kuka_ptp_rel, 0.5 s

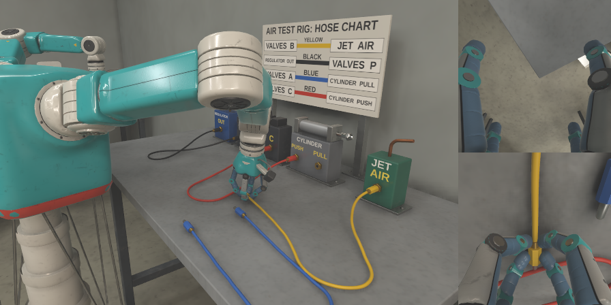R joints 78 99 -94 121 99 -56 -80, 369 -408 14, 8 17 -98, -41 90 12, 15, tips 0 -12 122, 13 0 122, 0 16 122, -16 0 122. L joints 104 89 -87 123 -69 86 -36, 370 326 170, 0 0 -100, 0 -100 0, 126, tips 0 73 123, 73 0 123, 0 -73 123, -73 0 123. Torso joints 383. Base. Camera -237 -903 385, 70 64 -31, 68 -74 -1

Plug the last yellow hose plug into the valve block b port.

R: PTP_REL {A1 8.29, A2 -3.32, A3 7.43, A4 0.23, A5 3.10, A6 -10.48, A7 26.43}
R: GRIP(0.1)
R: SET_thumb({thumb_x 0.0, thumb_y 7.0, thumb_z -5.0})
R: SET_index({index_x -8.1, index_y 0.0, index_z -8.0})
R: SET_middle({middle_x 0.0, middle_y -8.7, middle_z -9.0})
R: SET_ring({ring_x 9.1, ring_y 0.0, ring_z -9.1})
L: PTP_REL {A1 -0.05, A2 -0.04, A3 -0.03, A4 -0.08, A5 -0.03, A6 -0.03, A7 -0.05}
